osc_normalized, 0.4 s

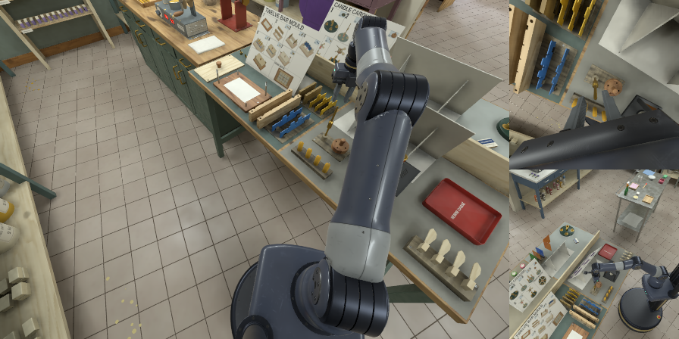R 700 -7 1087, 0 1 -100, 10 -99 -1, 32. Base. Camera 10 168 1590, 53 11 -84, 21 -98 0

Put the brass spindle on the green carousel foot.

[-0.062, -0.005, -0.048, 0.000, 0.000, 0.000, 0.42, 0.000, 0.000, 0.000]
